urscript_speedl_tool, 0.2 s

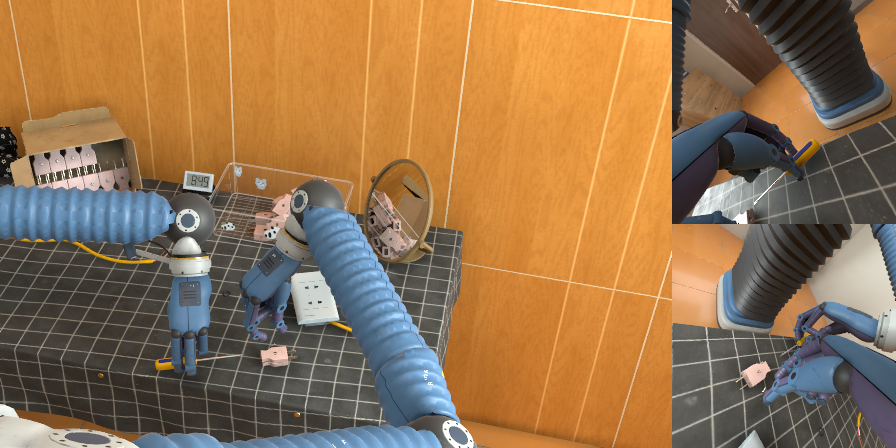R -65 1284 1277, 4 100 2, -85 4 -52, 6, tips 15 26 145, 16 63 143, 1 32 78, -9 31 70. L -206 1295 1215, -1 100 0, -11 0 99, 11, tips 14 -28 145, 23 -55 143, 6 -52 142, -9 -36 58. Camera 1936, 2 64 77, 100 -3 0

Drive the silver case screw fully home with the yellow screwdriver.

speedl(in_tool([0.000, 0.000, 0.000, 0.00, 0.00, 0.00]), a=5) # right
rq_move(242) # right
set_thumb([0.000, 0.000, 0.000]) # right
set_index([0.000, 0.000, 0.000]) # right
set_middle([0.000, 0.000, 0.000]) # right
set_ring([-0.006, -0.003, -0.004]) # right
speedl(in_tool([0.000, 0.000, 0.000, 0.00, 0.00, 0.00]), a=5) # left
rq_move(254) # left
set_thumb([0.000, 0.000, 0.000]) # left
set_index([0.000, 0.000, 0.000]) # left
set_middle([0.000, 0.000, 0.000]) # left
set_ring([0.000, 0.000, 0.000]) # left
